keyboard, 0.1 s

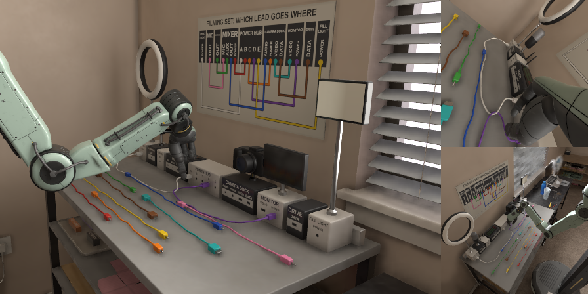R -108 342 1170, 17 98 7, -10 -6 99, 6, tips 19 38 148, 21 74 150, 8 52 90, -13 48 79. Base. Camera 1217, 1 22 98, 100 -3 0

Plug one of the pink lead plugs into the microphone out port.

> d2 s5 e3 j2
